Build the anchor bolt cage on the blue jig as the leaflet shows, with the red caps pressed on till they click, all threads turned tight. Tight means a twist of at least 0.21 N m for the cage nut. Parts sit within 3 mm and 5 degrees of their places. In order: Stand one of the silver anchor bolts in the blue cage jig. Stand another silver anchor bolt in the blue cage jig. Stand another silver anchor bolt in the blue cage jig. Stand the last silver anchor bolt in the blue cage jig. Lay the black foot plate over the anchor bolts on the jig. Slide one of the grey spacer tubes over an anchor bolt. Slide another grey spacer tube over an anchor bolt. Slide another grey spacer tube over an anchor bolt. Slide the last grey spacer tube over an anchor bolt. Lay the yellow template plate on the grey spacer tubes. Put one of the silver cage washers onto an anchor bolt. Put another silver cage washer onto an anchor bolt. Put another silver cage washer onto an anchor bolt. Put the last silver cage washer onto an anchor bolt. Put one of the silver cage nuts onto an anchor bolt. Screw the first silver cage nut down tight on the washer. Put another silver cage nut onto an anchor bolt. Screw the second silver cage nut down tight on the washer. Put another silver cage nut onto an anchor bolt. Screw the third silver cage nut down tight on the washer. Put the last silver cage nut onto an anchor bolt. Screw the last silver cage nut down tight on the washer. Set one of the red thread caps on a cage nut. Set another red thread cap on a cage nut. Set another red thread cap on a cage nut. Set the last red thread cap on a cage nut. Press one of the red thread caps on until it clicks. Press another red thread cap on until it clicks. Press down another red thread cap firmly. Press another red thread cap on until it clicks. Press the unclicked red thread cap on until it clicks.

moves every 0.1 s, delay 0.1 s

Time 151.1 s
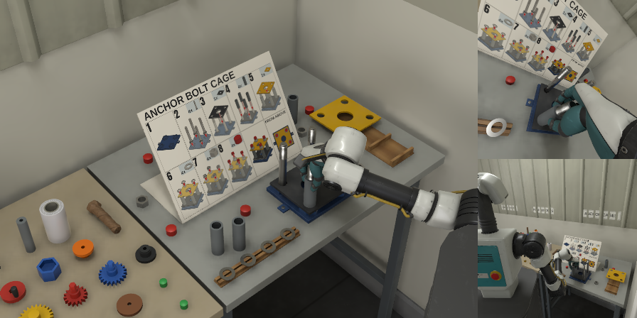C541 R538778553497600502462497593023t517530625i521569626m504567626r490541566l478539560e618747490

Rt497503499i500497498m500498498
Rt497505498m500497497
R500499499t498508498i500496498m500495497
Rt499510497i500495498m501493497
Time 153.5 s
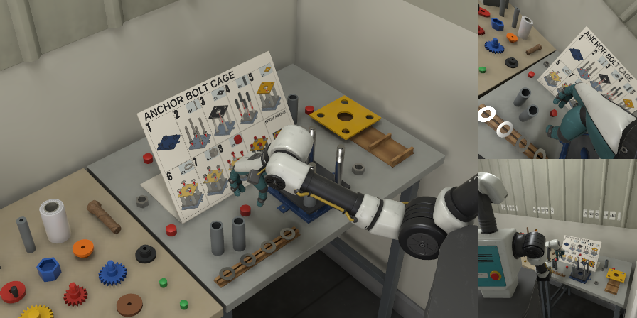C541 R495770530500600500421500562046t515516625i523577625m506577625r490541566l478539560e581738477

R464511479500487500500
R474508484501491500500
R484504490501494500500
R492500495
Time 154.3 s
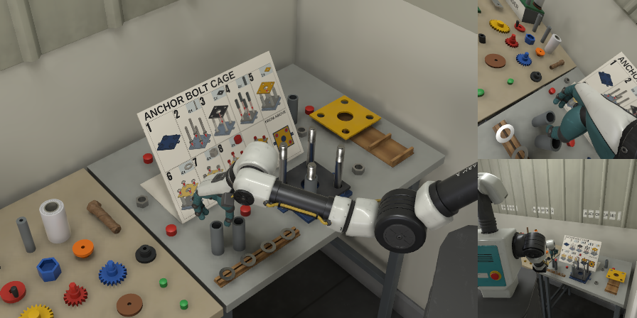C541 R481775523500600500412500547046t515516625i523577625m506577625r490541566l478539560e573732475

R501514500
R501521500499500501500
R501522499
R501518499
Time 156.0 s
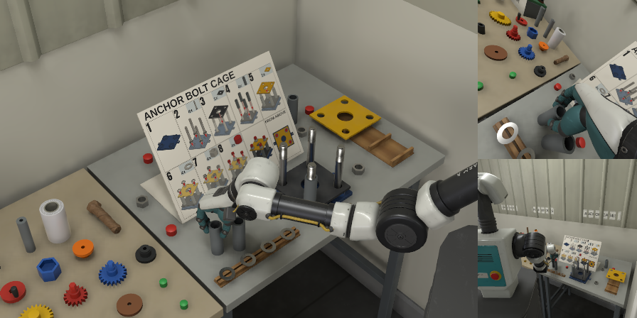C541 R481786523499600499412500547024t517529625i521569626m504568626r490541566l478539560e574732476

Ri500492497m501491496
Rt500516495i501492497m501491495
hold
hold
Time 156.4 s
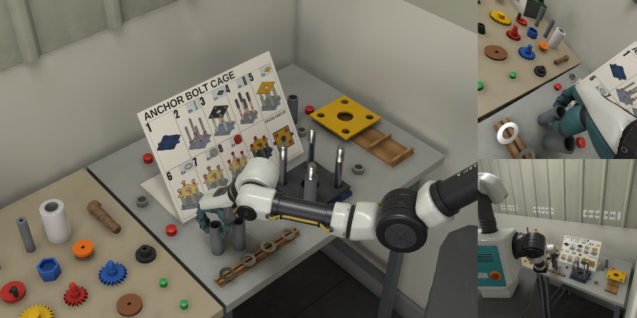C541 R481786523499600499412500547024t517529625i521568625m504567626r490541566l478539560e574732476

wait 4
R501497499
hold
hold
R500487499
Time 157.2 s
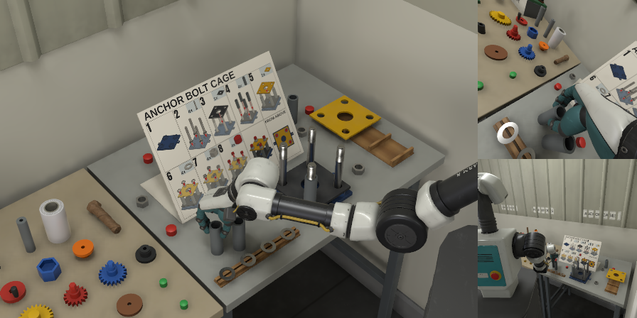C541 R481787523499600499412500547024t517529625i521568625m505567625r490541566l478539560e574732476

R500477499
R500463499
R501455498
R500446498
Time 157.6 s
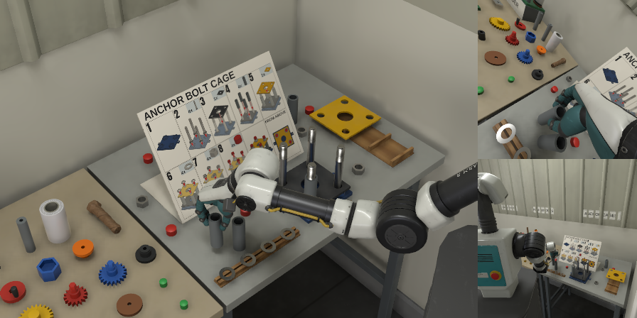C541 R481775523499600499412500547024t517529625i521568625m505567625r490541566l478539560e574732476

R500442499
R502440501
R506440505
R514445514
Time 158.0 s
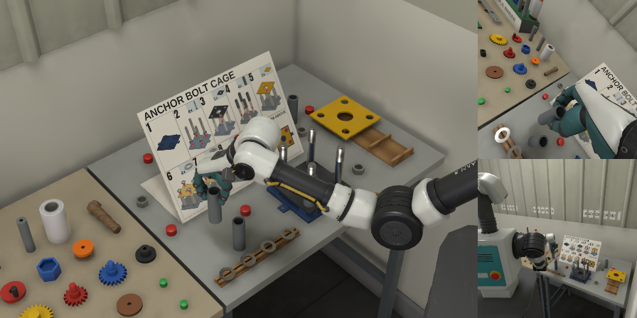C541 R481757523499600499412499547024t517529625i521568625m505567625r490541566l478539560e571730476

R521453524
R529468534
R534479540
R537490543
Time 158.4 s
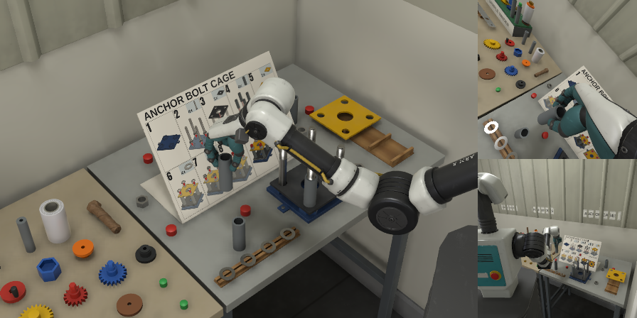C541 R491741536499600499412499547024t517529625i521568625m505567625r490541566l478539560e573729488

R538495544
R538498543
R538497543
R537497543
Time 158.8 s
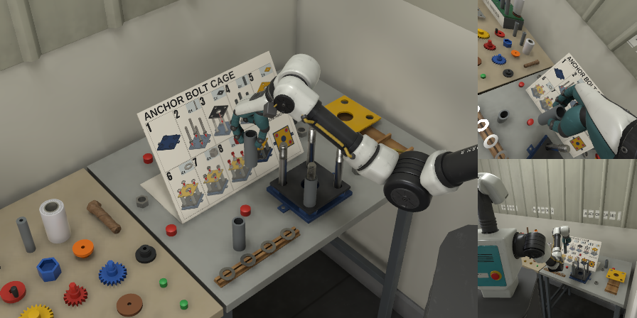C541 R504740551499600499411500547024t517529625i521568625m505567625r490541566l478539560e583730500

R536497542
R533498538
R529499533
R521501524
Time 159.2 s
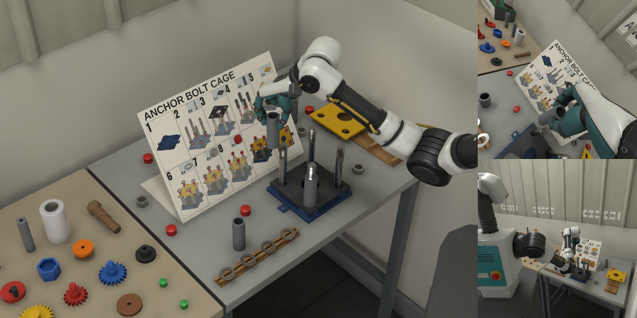C541 R518740569499600499412500547024t517529625i521568625m505567625r490541566l478539560e600726518

R514503515
R507502507
R504499502
hold
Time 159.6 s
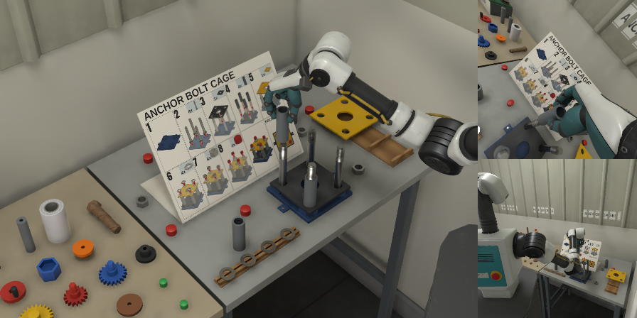C541 R522742573499600499412500547024t516529625i521568625m505567625r490541566l478539560e605725522

hold
hold
R502503497
R503509496
R503511496
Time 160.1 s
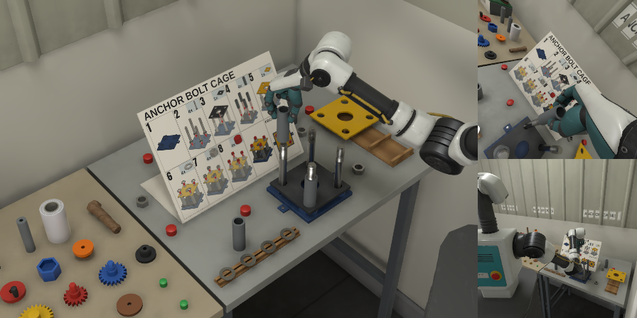C541 R522743573499600499412500547024t516529625i521568625m505567625r490541566l478539560e606726521

R501510498
R501514499
R500520499
R500529498
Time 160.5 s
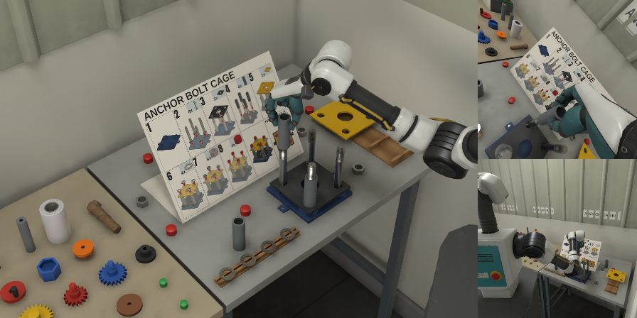C541 R523748573499600499412500547024t516529625i521568625m505567625r490541566l478539560e607727520

R501537498
R501543498
R501543499
R501539499
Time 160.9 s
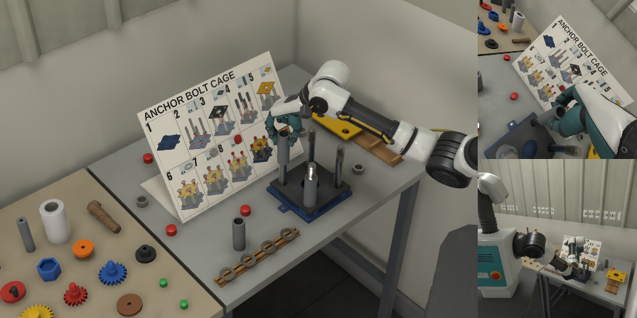C541 R523764573499600499412500547024t516529625i521568625m505567625r490541566l478539560e608732515

R501532499
R500522499
R500515498
R500506498
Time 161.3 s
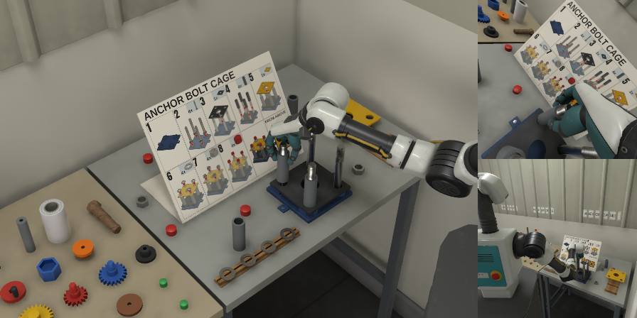C541 R523776573499600499412500547024t516529625i521568625m505567625r490541566l478539560e607734513

R501501498
hold
hold
hold
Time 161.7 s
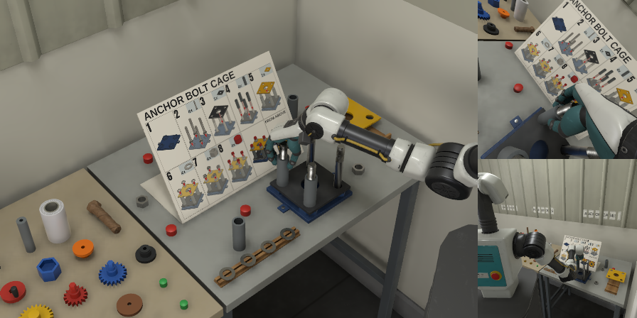C541 R523778573499600499412500547024t516529625i521568625m505567625r490541566l478539560e607734512

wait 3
R501499499t499501500i500499500m500499500
Rt500501500i500499500m500499500
R501498498t500498500i500502500m500502500
R501497498t500497500i500504500m500504500
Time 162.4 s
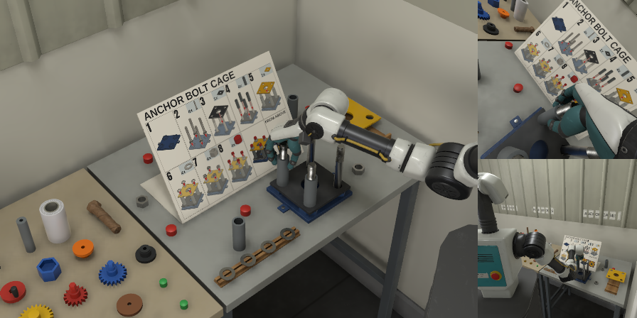C541 R523778573499600499412499547026t516527625i522569625m505568625r490541566l478539560e607734512

R501490498t500488499i500511500m500511500
R500481499t499489499i501509500m501510500
R500471499t499493499i502503500m501504500
R500464498m501500500
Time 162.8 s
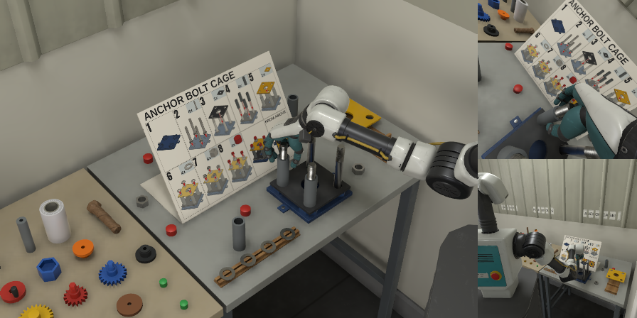C541 R523776573499600499412500547045t516518625i522578625m505578625r490541566l478539560e607734513

R498458495i501499500
R494459489
R485475475
R477496461
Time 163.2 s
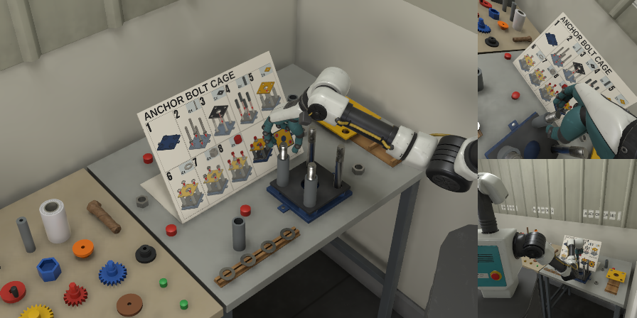C541 R522761571499600499412499547046t515516624i524577625m506578625r490541566l478539560e607732515

R472512452
R471516451
R472517453
R472517454501500499500
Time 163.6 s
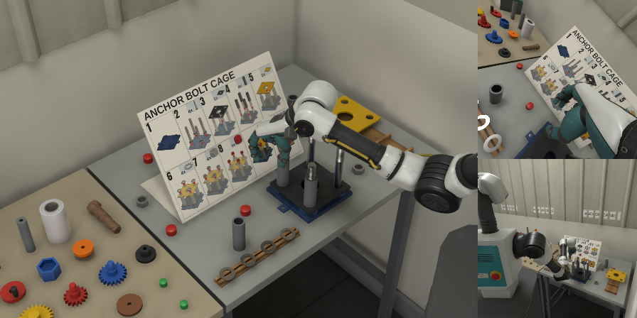C541 R511764553499600499412500547046t515516624i524577625m506578625r490541566l478539560e596738499

R472516454
R472515454
R476514458
R479512464
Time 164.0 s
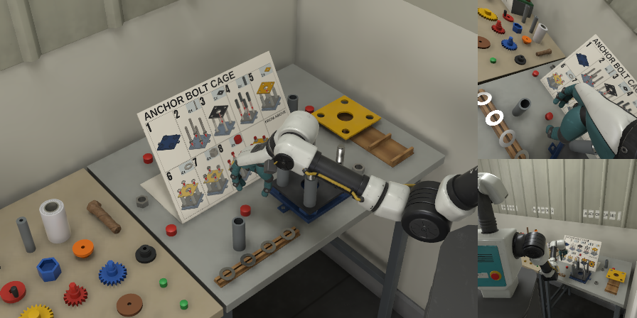C541 R501770538500600500412500547046t515516624i524577625m506578625r490541566l478539560e589740487

R485509473
R489505481
R495502489
R498500495
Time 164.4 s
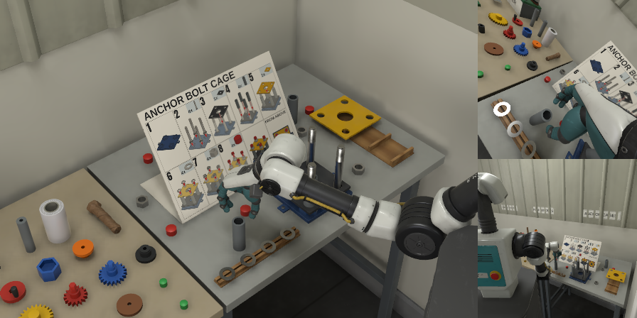C541 R494775526500600500412500547046t515516624i524577625m506578625r490541566l478539560e584739477

hold
hold
hold
R500506498
R501514498
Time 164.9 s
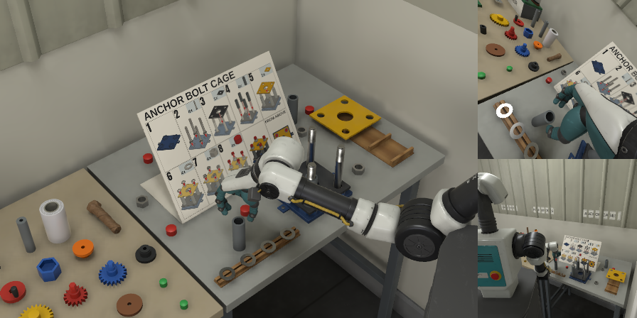C541 R494775526500600500412500547046t515516624i524577625m506578625r490541566l478539560e584739476

R501522498
R501522499
R501519499
R501513499
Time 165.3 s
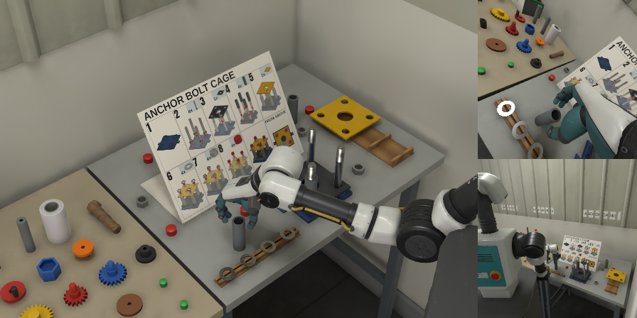C541 R494784526500600500412500547046t515516624i524577625m506578625r490541566l478539560e585740476

R501506499
hold
R500499499
hold
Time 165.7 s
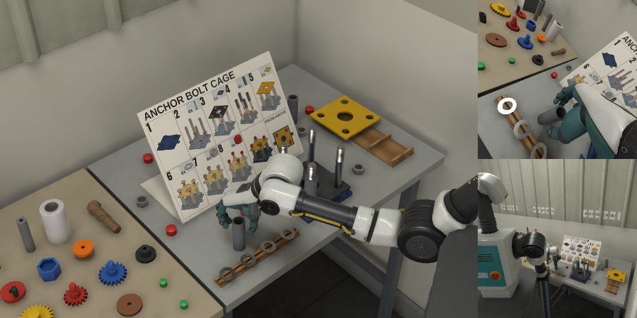C541 R494787526500600500412500547046t515516624i524577625m506578625r490541566l478539560e585740476

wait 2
Rt501506500i497493500m498492500
Rt501515500i497490500m498489500
Rm499490500
Rt501509500i500496500
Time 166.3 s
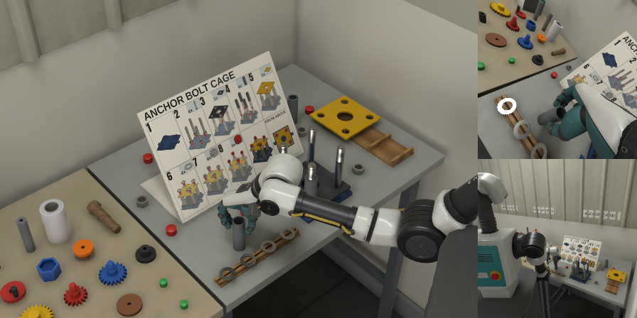C541 R494787526500600500412500547029t516525624i521570625m504569625r490541566l478539560e585740476

Rt501507500i500498500
Rt501511499i500496499m500497499
Rt501514498i500495499m500495498
Rt501515497i500493499m500494498
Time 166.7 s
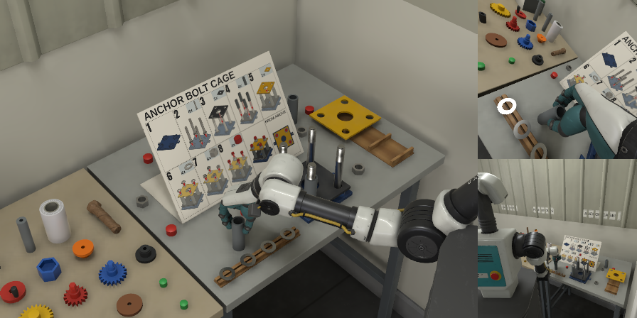C541 R494786526500600500412500547024t517529625i521569626m504568626r490541566l478539560e585740476

Rt500516495i500491498m500492497
Ri500490498m501490496
hold
hold
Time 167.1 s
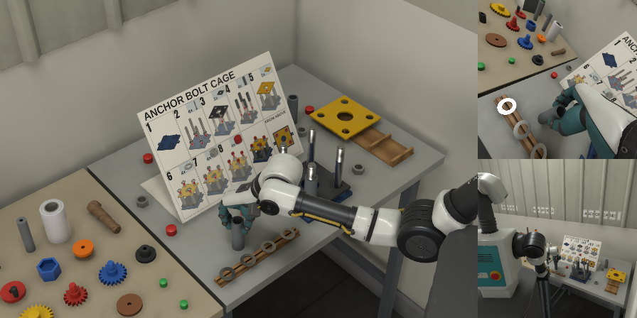C541 R494787526500600500412500547023t517530625i522568626m504568626r490541566l478539560e585740476

R501489499500501500500
R501478499500503500500
R500462499500506501500
R500451498500508500500
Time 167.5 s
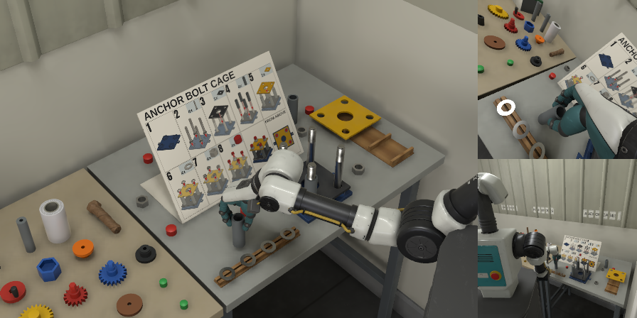C541 R494782526500600500413500549023t517530625i522568626m504567625r490541566l478539560e585740476

R500442498501510500500
R500438499501512500500
R501435500500513500500
R504436502500513500500
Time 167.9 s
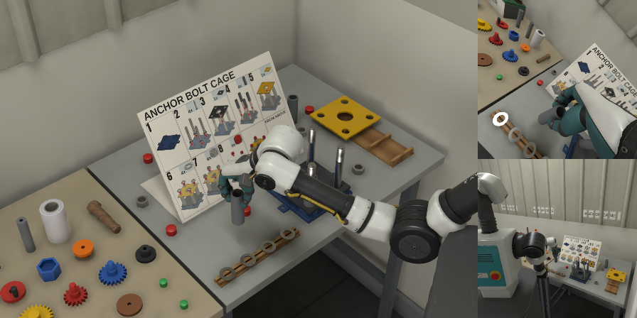C541 R494761526500600500420500561023t517530625i522568626m504567625r490541566l478539560e581738474

R512440507500513500500
R522446513500513500500
R535458522500513499500
R544471529500513499500
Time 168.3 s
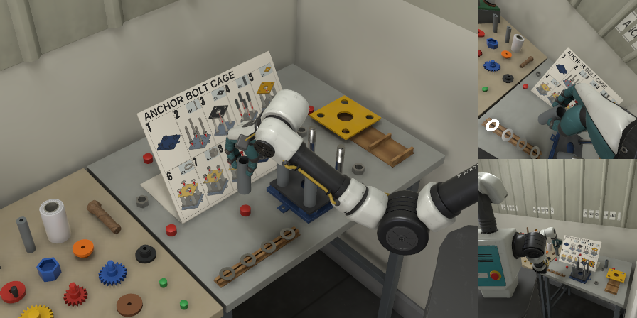C541 R499740529499600500432500573023t517529625i522568626m504567625r490541566l478539560e575733476

R550486533500513499500
R551493534500513500500
R551497533500513500500
R551497533500513500500
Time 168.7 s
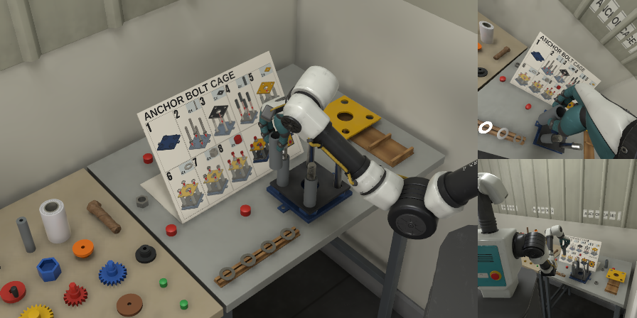C541 R520735544500600500448500585023t517529625i522568626m504567625r490541566l478539560e586737491

R551497533500513499500
R551498534501513499500
R551499534501513500500
R550502533500512500500
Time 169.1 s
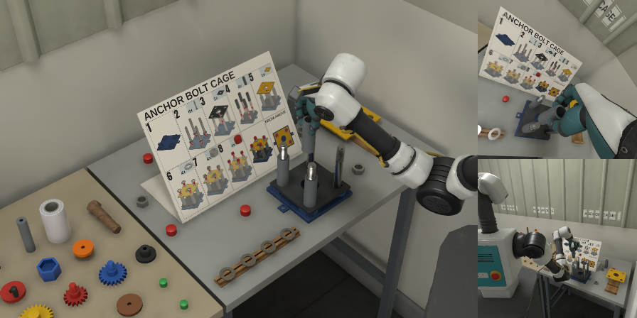C541 R537735556500600500462500592023t517529625i522568626m504567625r490541566l478539560e601737504

R545506529500511500500
R538511524500510499500
R526513516500508500500
R515512509500505500500
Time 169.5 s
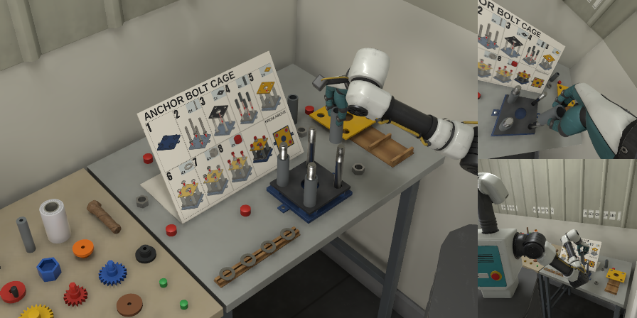C541 R555740569500600500476500597023t517529625i522568626m504567625r490541566l478539560e630728522

R506507503501503500500
R502503501
hold
hold
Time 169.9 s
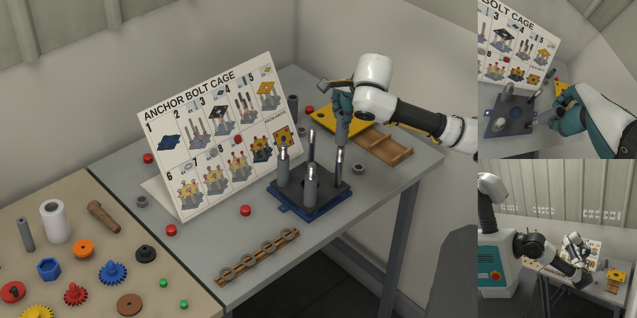C541 R557742570500600500479500598023t517529625i522568626m504567625r490541566l478539560e633727523

hold
R501502498499500500500
R502507498498500501500
R501510498
